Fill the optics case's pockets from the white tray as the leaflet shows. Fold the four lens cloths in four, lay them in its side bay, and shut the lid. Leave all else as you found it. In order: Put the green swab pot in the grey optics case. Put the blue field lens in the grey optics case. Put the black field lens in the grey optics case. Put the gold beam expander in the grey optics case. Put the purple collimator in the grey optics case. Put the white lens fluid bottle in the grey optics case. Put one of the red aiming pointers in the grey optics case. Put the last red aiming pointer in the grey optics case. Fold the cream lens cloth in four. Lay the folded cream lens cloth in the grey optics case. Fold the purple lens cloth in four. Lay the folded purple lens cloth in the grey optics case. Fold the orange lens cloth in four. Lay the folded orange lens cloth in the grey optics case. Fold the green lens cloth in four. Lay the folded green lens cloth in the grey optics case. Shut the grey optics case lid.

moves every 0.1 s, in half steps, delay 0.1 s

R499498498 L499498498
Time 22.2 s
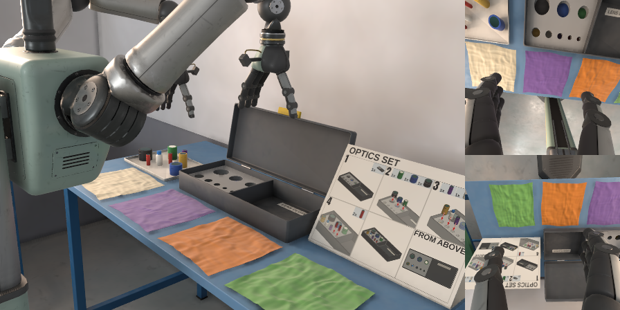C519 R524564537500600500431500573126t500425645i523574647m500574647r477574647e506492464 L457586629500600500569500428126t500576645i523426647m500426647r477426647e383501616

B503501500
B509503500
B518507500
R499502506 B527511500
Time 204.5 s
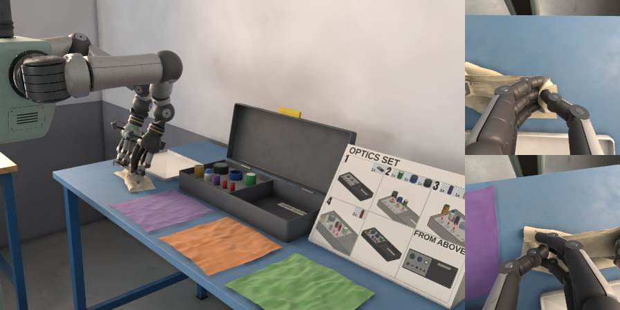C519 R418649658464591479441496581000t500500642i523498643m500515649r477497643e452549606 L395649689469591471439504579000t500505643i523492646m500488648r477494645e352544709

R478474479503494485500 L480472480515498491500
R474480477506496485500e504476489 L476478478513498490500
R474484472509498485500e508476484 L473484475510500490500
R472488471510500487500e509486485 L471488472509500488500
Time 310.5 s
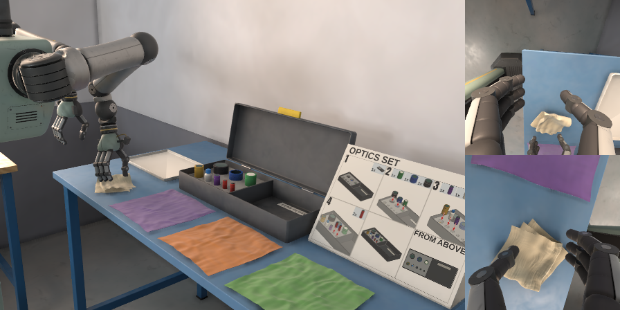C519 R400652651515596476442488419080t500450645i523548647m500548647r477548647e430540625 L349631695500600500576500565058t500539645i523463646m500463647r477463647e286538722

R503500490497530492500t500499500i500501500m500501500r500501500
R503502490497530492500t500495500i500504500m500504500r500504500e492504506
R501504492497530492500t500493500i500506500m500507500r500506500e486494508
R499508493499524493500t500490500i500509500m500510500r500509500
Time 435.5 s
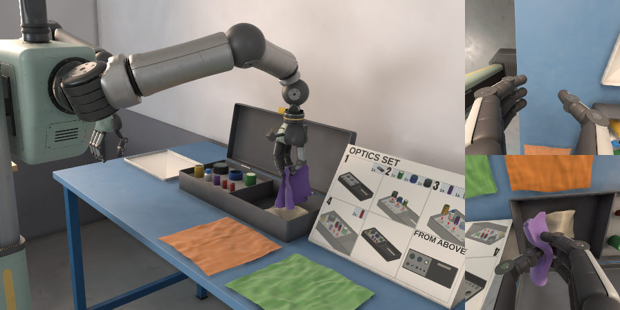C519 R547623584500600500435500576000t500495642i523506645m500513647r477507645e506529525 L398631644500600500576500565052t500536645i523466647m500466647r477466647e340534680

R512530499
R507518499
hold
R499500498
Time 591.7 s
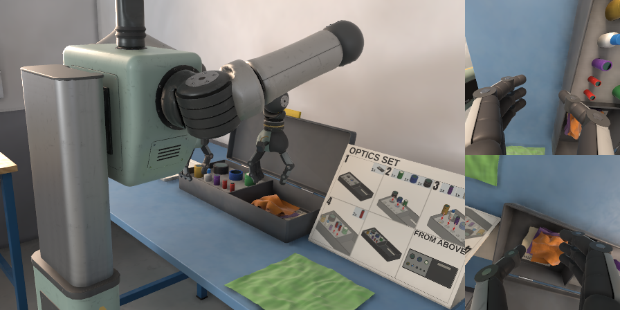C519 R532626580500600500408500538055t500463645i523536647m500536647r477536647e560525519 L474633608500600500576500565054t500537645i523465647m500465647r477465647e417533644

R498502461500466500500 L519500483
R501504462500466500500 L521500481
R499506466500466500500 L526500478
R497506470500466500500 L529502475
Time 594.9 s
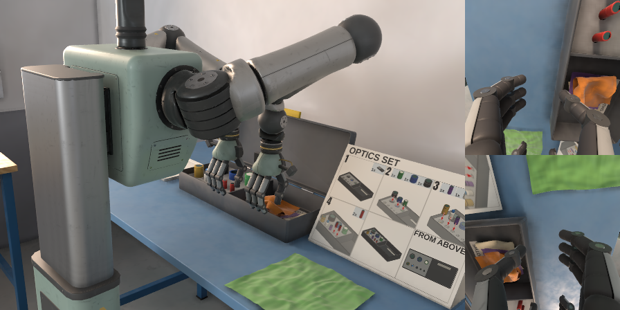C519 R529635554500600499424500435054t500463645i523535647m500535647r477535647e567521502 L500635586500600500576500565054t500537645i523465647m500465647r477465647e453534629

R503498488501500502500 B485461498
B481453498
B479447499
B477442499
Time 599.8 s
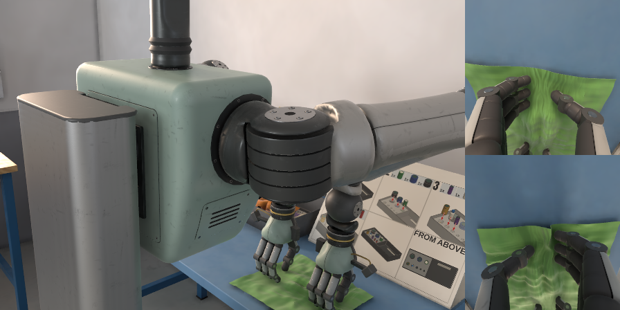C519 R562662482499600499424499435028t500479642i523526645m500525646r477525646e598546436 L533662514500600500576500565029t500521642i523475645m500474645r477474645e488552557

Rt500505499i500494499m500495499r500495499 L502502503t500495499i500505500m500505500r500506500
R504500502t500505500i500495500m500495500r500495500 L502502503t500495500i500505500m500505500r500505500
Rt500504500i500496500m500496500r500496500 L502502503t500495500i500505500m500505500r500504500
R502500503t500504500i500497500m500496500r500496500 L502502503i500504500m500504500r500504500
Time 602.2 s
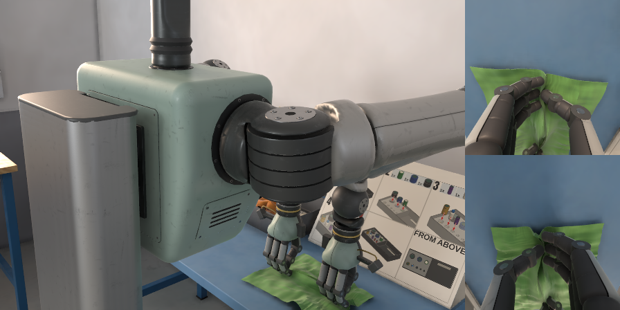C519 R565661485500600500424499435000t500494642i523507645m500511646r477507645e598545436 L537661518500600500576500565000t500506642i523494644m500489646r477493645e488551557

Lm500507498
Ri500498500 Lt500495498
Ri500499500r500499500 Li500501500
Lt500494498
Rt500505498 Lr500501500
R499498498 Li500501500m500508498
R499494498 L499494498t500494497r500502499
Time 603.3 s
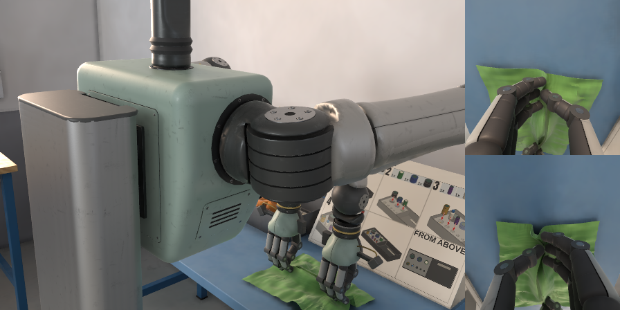C519 R565658485500600500424500435000t500494642i523506645m500511646r477506644e598543436 L537658517500600500576500565000t500505643i523497645m500489647r477496644e488549557

R498482501t500505498 L499482498i500501500
R497480500i500499500 L499480498
R499478498r500499500 L500478500r500501500
R500476500t500506498 L500476500
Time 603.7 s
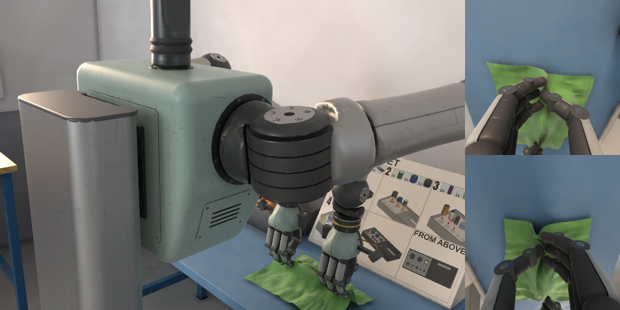C519 R565655486500600500424499435000t500494642i523506645m500511646r477505644e598541435 L537655517500600500576500565000t500505643i523497645m500489647r477496644e487548557

R501476502 L500474500
R501474502i500498499 L500474500r500501500
R502474503m500492497r500499500 L502474503t500493497
R504474505t500506497 L505472504
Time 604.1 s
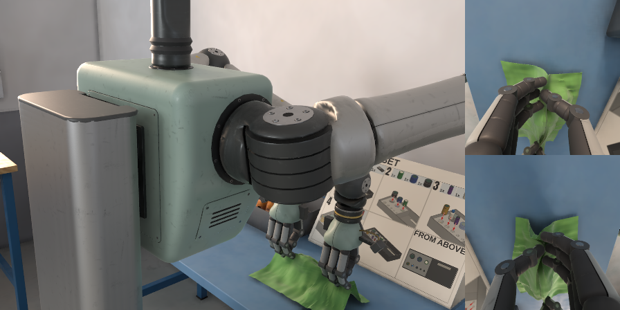C519 R566649486500600500424500435000t500494643i523506645m500512647r477505644e598537434 L538649518500600500576500565000t500505643i523497645m500489647r477497645e486543557

R506472505e496478498 L506472505
R508470507 L508470507m500510497e499480498
R509472508 L509470508i500501500e499478498
R509472508 L509470508e499482498
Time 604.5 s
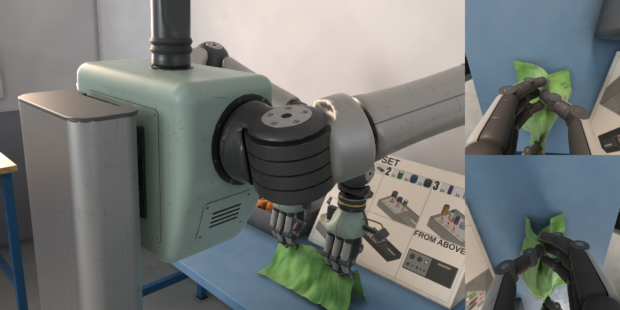C519 R567644488500600500424499435000t500494643i523505644m500512647r477504644e598533433 L540643519500600500576500565000t500505643i523497645m500489648r477497645e486540557

R510474510 L509472508t500492496e499484498
R511474511 L510474510r500502499e499486498
R514476512 L514476512e502486496
R514480512 L517478515
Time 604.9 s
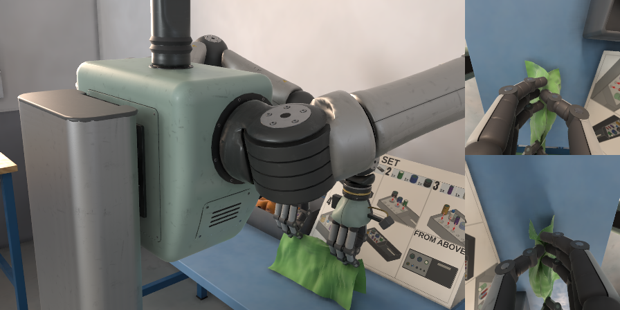C519 R570638490500600500424500435000t500494643i523505644m500512647r477504644e597530432 L542638522500600500576500565000t500505643i523498645m500489648r477497644e485536557

R517484515 L518482517r500501500
R518484517 L519484515
R518486517 L519486515
R513488513 L514488512
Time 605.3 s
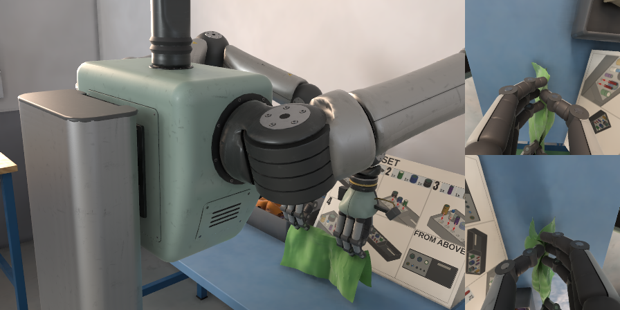C519 R575634494499600500424499435000t500494643i523505644m500512647r477504644e596528433 L547633526500600500576500565000t500505643i523498645m500489648r477498644e486534555

R506492508 L508490507
R502494503 L502494503
hold
hold
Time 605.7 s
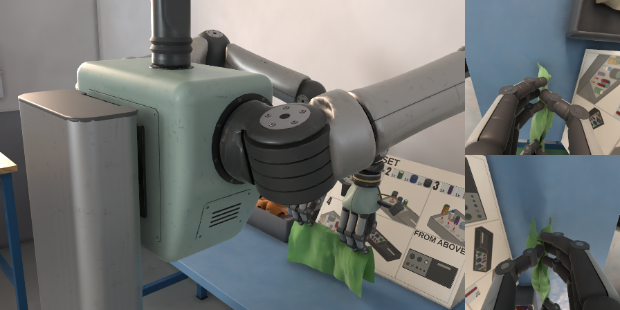C519 R576633496500600500424499435000t500494643i523505644m500512647r477504644e596527433 L549632527500600500576500565000t500505643i523498645m500489648r477498644e487533555

hold
hold
hold
hold
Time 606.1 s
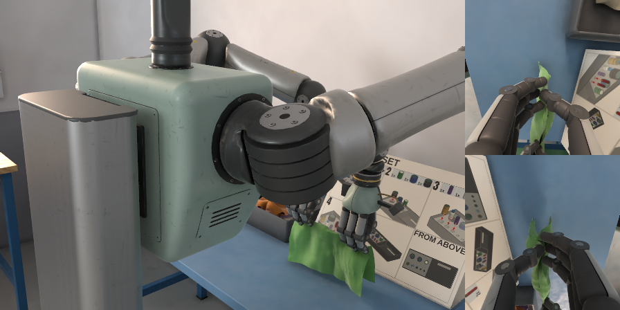C519 R576633496500600500424499435000t500494643i523505644m500512647r477504644e596527433 L549632527500600500576500565000t500505643i523498645m500489648r477498644e487533555

hold
hold
hold
hold
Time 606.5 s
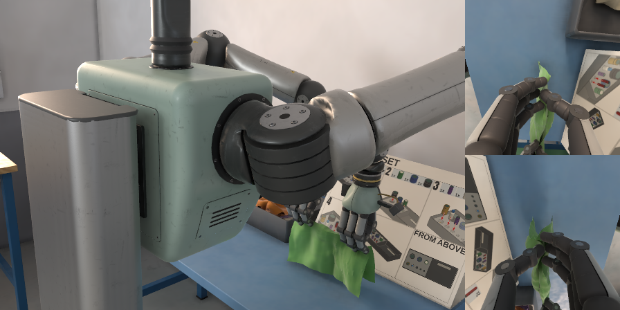C519 R576633496500600500424499435000t500494643i523505644m500512647r477504644e596527433 L549632527500600500576500565000t500505643i523498645m500489648r477498644e487533555

hold
R494504495 L494504495
R490510490 L488508491
R487514487 L483512488
R483518485 L479516483
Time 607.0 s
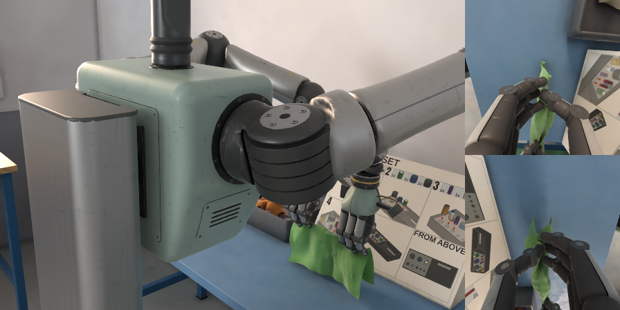C519 R575635495500600500424499435000t500494643i523505644m500512647r477504644e596528433 L548634526500600500576500565000t500505643i523498645m500489648r477498644e486534555

R479518483502500499500 L478518482502500499500
R478516482 L478518482502500496500
R478516482503500498500 L478516482502500496500
R478516482502500496500 L479516483503500498500
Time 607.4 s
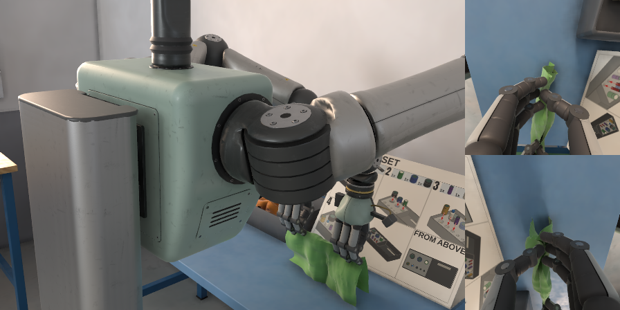C519 R571639491500600501424501435000t500494643i523505644m500512647r477504644e597531432 L543638522501600501576498565000t500505643i523498645m500489648r477498644e485537557

R480514480502500496500 L479516483503500498500
R480516480503500498500 L478516482502500496500
R478516482503500498500 L478516482502500496500
R478516482502500496500 L478516482503500498500
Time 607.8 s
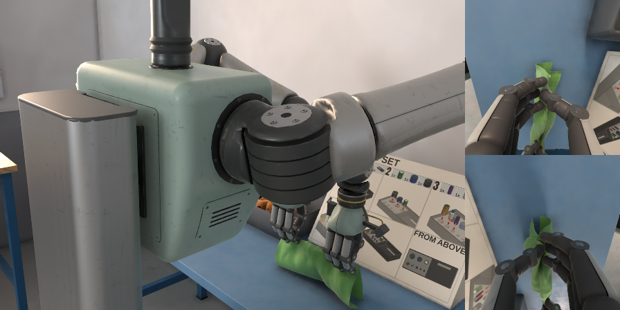C519 R567643488503600503424504435000t500494643i523505644m500512647r477504644e598533432 L539642519503600503576495565000t500505643i523498645m500489648r477498644e485539558

R478516482504500495500 L478518482505500496500
R480516480504500495500 L478518482504500495500e505508496
R480518480505500496500e498508507 L479518483504500495500
R479518483505500496500 L479518483504500495500
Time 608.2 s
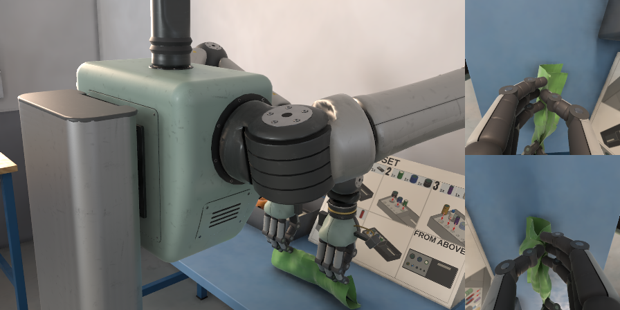C519 R563647484506600505424508435000t500494643i523505644m500512647r477504644e598535433 L535646515506600506576491565000t500505643i523498645m500489648r477498644e485541558

R479516483505500494500 L479520483504500495500
R480518480505500494500 L479520483504500495500
R479518483505500496500 L479518483505500496500
R479518483505500496500 L479518483505500496500
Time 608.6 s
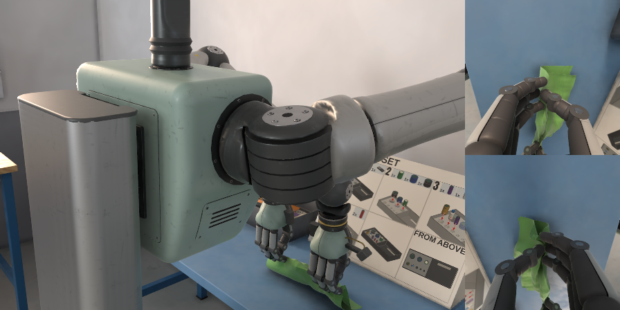C519 R559651480510599509425513435000t500494643i523505644m500512647r477504644e597537435 L531650512510599509575486564000t500505643i523498645m500489648r477498644e486543557

R481518482504500495500 L479520483504500495500
R481518482504500495500 L479520483504500495500
R479518483504500495500 L479520483504500495500
R479516483504500495500 L479520483505500496500
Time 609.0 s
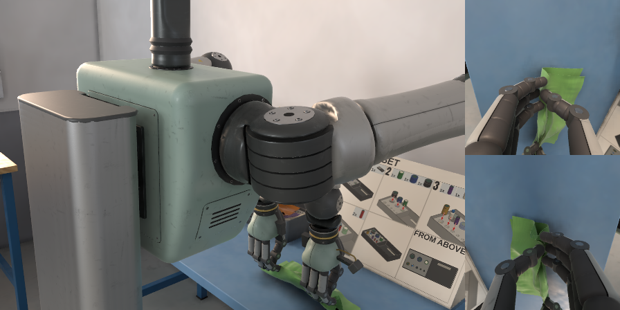C519 R554656476514598512425518436000t500494643i523505644m500512647r477504644e596542440 L526656508514598512575481564000t500505643i523498645m500489648r477498644e489548556

R479516483505500496500 L479518483505500496500
R480516480503500498500 L481516482
R483512485 L485512487502500499500
R487508490 L487508490502500499500
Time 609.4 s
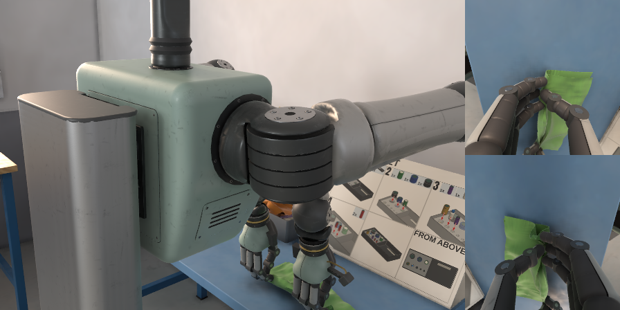C519 R550660473516598514426522436000t500494643i523505644m500512647r477504644e594546443 L523660505516598514574478563000t500505643i523498645m500489648r477498644e492552554

hold
hold
hold
R498498497i500499500 L498498497
R495496496t500502499i500501501m500494498r500501501 L495496496t500496498i500498500m500508497r500499500
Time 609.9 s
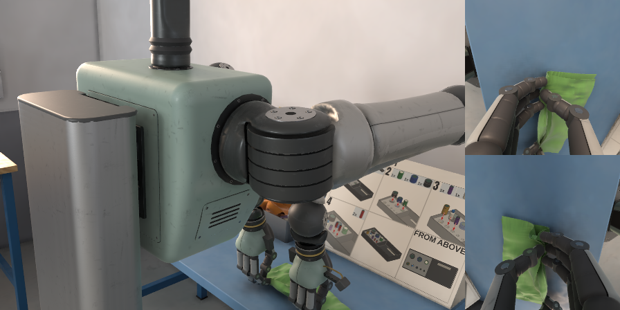C519 R549660472516598514426522436000t500494643i523505644m500512647r477504644e594547444 L522661504517597515574477563000t500505643i523498645m500489648r477498644e492553553

R495496496497500502500t500494501i500506502m500500499r500507502 L495496496497500502500t500504500i500493501m500502498r500493501
R495496496493500508500t500493502m500499500 L496498498493500508500t500505502i500493502m500502499r500494502
R496496495490500510500t500489502i500508501m500503500r500509501 L495500496491500512500t500509502i500491502m500499499r500491502
R496496495489500511500t500495502i500503501m500501501r500503501 L496498495490500513500i500496501m500499499r500496501
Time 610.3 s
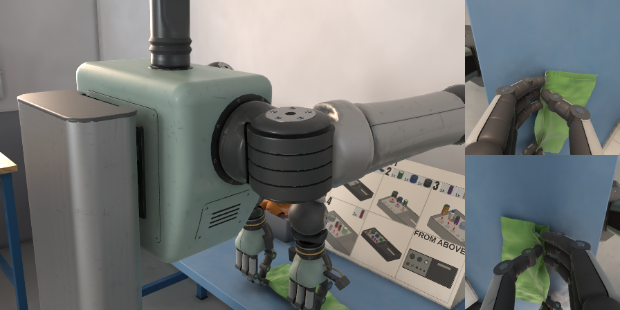C519 R548660471514598512425518436002t500491643i523509646m500511646r477509646e595547443 L521660504514598513575481564000t500507643i523493645m500490647r477493645e491553554

R494496495490500513500t500494501i500505500m500504500r500505500 L492498493489500511500t500507501i500494501m500496500r500494501
R489496493491500512500t500498500i500502500m500502500r500502500e506494488 L490498490490500510500t500502500i500499500m500499500r500498500
R486498488492500509500t500495500i500505500m500505500r500505500 L485498487492500509500t500503500i500496500m500496500r500496500
R482500483495500506500t500499500i500501500m500501500r500501500 L481498485493500508500t500501500i500499500m500498500r500499500
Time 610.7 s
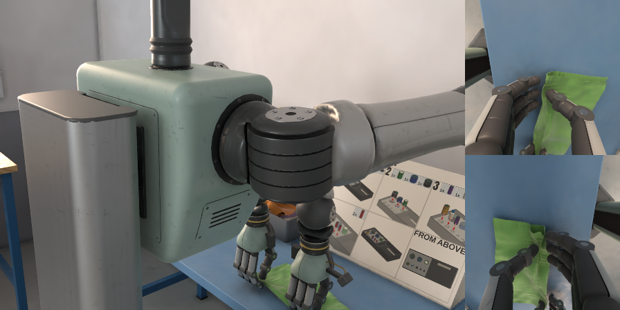C519 R547659470504600503424505435013t500484645i523514646m500514647r477515646e597545439 L519660502504600504576494565010t500515645i523487647m500488646r477487647e488553556

R478500482498500504500t500496500i500504500m500504500r500504500 L479500483t500504500i500495500m500495500r500495500
R477500480498500501500t500498500i500502500m500502500r500501500 L478500482t500501500i500498500m500499500r500499500e506500495
R477500480t500495500i500505500m500505500r500505500 L477498480t500504500i500496500m500496500r500496500
R478498482t500498500i500501500m500501500r500501500 L478494482t500501500i500499500m500499500r500499500
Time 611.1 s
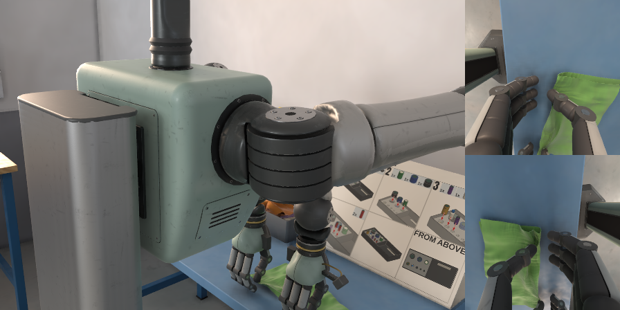C519 R542660466501600501424502435019t500481645i523518646m500518647r477518646e596547440 L514660498502600502576497565015t500517645i523484647m500484646r477484647e489553556

R485490487t500496500i500504500m500504500r500504500 L485488487498500501500t500505500i500496500m500496500r500496500
R492482493498500501500t500498500i500501500m500501500r500501500 L491480492t500501500i500499500m500499500r500499500
R500472500497500502500t500495500i500505500m500505500r500505500 L500472500498500501500t500504500i500496500m500496500r500496500
R506464505t500499500i500501500m500501500r500501500 L508464507498500504500t500501500i500499500m500499500r500499500
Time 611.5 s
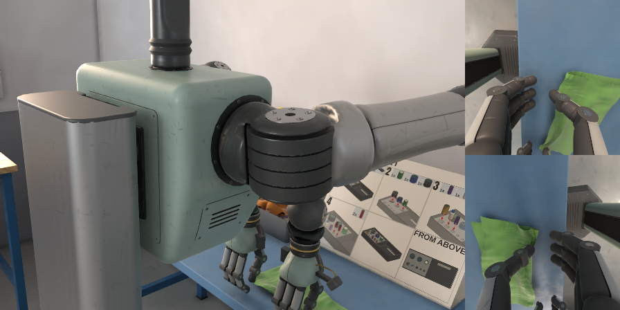C519 R540657464501600500424501435026t500477645i523521646m500521647r477521647e596545440 L512657496501600501576498565021t500520645i523481647m500481646r477482647e489551556

R515458513500500503500t500496500i500504500m500504500r500504500 L518458514t500504500i500496500m500496500r500496500
R524456522t500499500i500501500m500501500r500501500 L523458520t500501500i500499500m500499500r500499500
R531458527t500495500i500505500m500505500r500505500e504458476 L531458527t500504500i500496500m500496500r500496500
R534462532t500499500i500501500m500501500r500501500 L536460530t500501500i500499500m500499500r500499500
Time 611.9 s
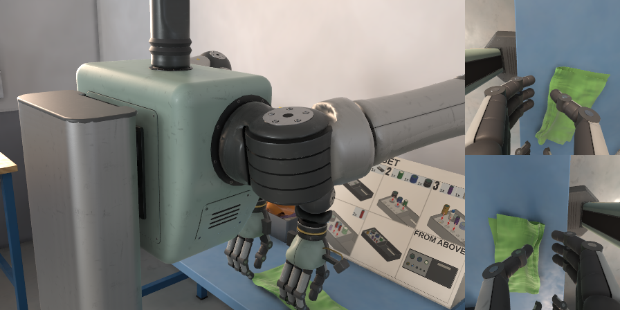C519 R543649467499600500424499435031t500475645i523524647m500524647r477524647e597539436 L515650499500600500576500565026t500523645i523479647m500479647r477479647e487545557

R536468533t500496500i500504500m500504500r500504500 L537468532t500504500i500496500m500496500r500496500
R536474530t500493500i500506500m500506500r500506500 L534476532t500507500i500494500m500494500r500494500
R534482527t500491500i500508500m500508500r500508500 L531482527t500510500i500491500m500491500r500490500
R526490523 L527488522t500510500i500491500m500491500r500491500e499484498
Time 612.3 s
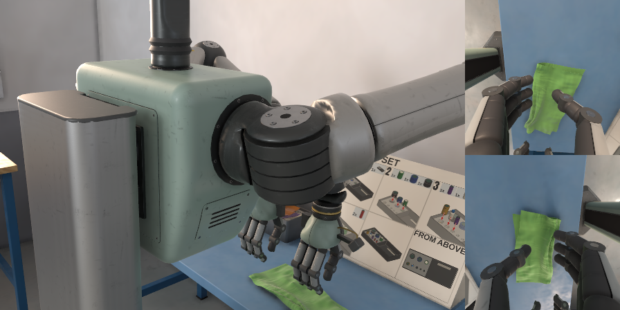C519 R551642474499600500424499435039t500471645i523528647m500528647r477528647e598532432 L523643506499600500576500565034t500526645i523475647m500475647r477475647e484540558

R513494513i500504500r500504500 L515494513e498490501
Rt500498500
hold
Lr500499500
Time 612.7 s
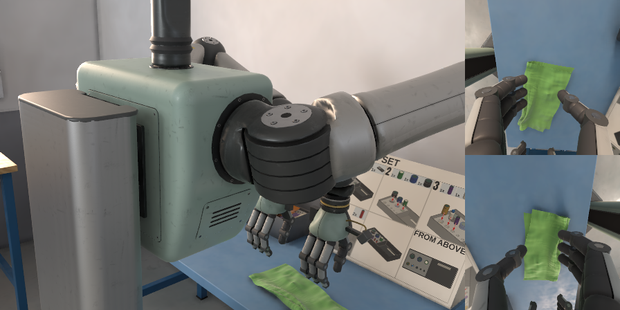C519 R555641477499600500424499435051t500464645i523534647m500534647r477534647e598531431 L528641509500600500576500565051t500535645i523467647m500467647r477467647e484538558

R499500498
hold
R497500500499504498500t500497500i500503500m500503500r500503500 L492496506
R496498501499512498500t500493500i500507500m500507500r500507500 L481492517
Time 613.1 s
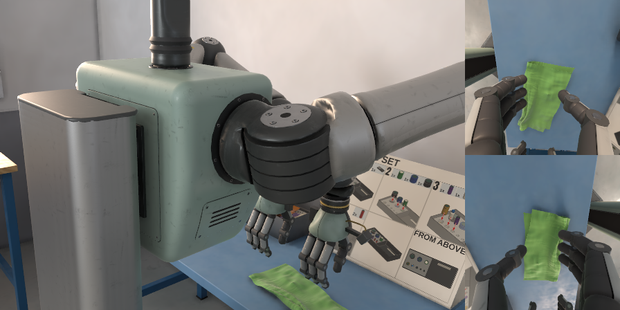C519 R555641477500600500423499436052t500464645i523535647m500534647r477535647e598531432 L527641510499600500576500565052t500536645i523466647m500466647r477466647e483538558

R494498505500522500500t500491500i500509500m500510500r500509500 L468488530
R492500506500530500500t500492500 L456486541
R491500507500534500500 L451484551
R491500507500534500500i500502500r500502500 L449484552
